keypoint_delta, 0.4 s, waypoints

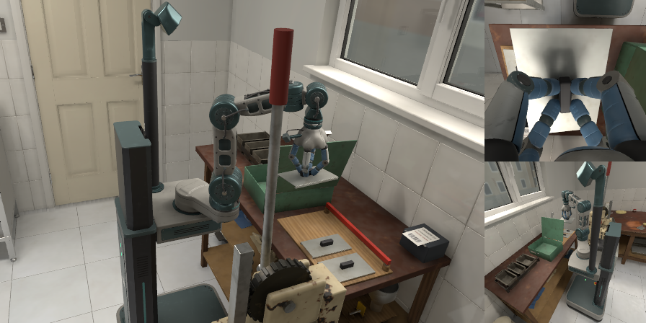R 269 598 1151, 5 100 0, 33 -2 94, 22, tips 0 -20 156, 21 0 157, 0 21 157, -21 0 157. Base. Camera 915, 4 45 89, 100 -8 0

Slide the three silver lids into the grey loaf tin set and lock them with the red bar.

R419411526582486516572480488t500512494i480500490m500480489r519500490 B500500500
